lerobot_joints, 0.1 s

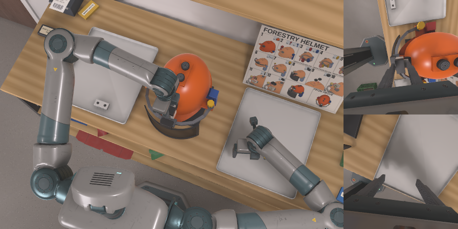R joints 73 72 -81 133 -99 88 46, 425 -360 98, 0 0 -100, 25 -97 0, 111. L joints 111 15 -92 114 109 -85 5, 456 -19 285, 0 0 -100, 100 -5 0, 41. Torso joints 704. Base. Camera 28 -255 1657, 28 15 -95, 32 -95 -6
{"right_j1.pos": 72.8, "right_j2.pos": 71.7, "right_j3.pos": -81.1, "right_j4.pos": 132.7, "right_j5.pos": -99.1, "right_j6.pos": 88.2, "right_j7.pos": 46.3, "right_grip.pos": 87, "left_j1.pos": 110.5, "left_j2.pos": 15.2, "left_j3.pos": -92.4, "left_j4.pos": 114.3, "left_j5.pos": 109.0, "left_j6.pos": -84.8, "left_j7.pos": 4.9, "left_grip.pos": 32, "t1.pos": 703.6, "forward.pos": 0.0, "left.pos": 0.0, "turn_left.pos": 0.0}

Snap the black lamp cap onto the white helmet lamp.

{"right_j1.pos": 72.7, "right_j2.pos": 71.8, "right_j3.pos": -81.1, "right_j4.pos": 132.7, "right_j5.pos": -99.1, "right_j6.pos": 88.1, "right_j7.pos": 46.3, "right_grip.pos": 87, "left_j1.pos": 111.5, "left_j2.pos": 15.3, "left_j3.pos": -91.9, "left_j4.pos": 113.8, "left_j5.pos": 110.2, "left_j6.pos": -85.3, "left_j7.pos": 4.5, "left_grip.pos": 32, "t1.pos": 704.0, "forward.pos": 0.0, "left.pos": -0.2, "turn_left.pos": 0.0}
